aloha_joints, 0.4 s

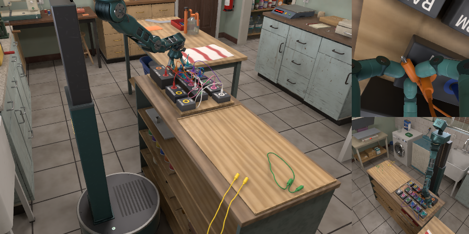R joints -31 44 44 35 -66 119, 533 342 937, 0 0 -100, -9 -100 0, 15, tips 0 -17 134, 14 8 135, -13 7 134. Torso joints 799. Base. Camera -177 -1295 1717, 34 77 -54, 92 -40 1
[-0.546, 0.767, 0.770, 0.604, -1.150, 2.068, 0.10, 0.000, -0.017, 0.134, 0.014, 0.008, 0.135, -0.013, 0.007, 0.134, 0.799, 0.000, 0.000, 0.000]

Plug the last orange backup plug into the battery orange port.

[-0.566, 0.725, 0.962, 0.565, -1.264, 2.175, 0.00, 0.000, -0.018, 0.135, 0.009, 0.005, 0.133, -0.010, 0.006, 0.133, 0.799, 0.000, 0.000, 0.000]
